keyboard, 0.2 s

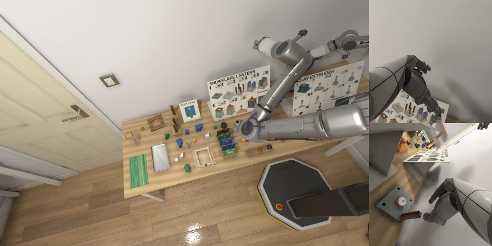R 692 886 919, -14 92 37, -98 -8 -16, 17, tips 15 27 134, 16 74 135, 7 47 80, -11 44 71. L 347 595 747, 41 72 56, 72 11 -68, 104, tips 9 10 133, 25 -112 135, 6 -113 135, -11 -113 131. Base. Camera 1853, -13 86 50, 99 15 0

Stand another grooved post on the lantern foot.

R> d5 r41 s22 x1
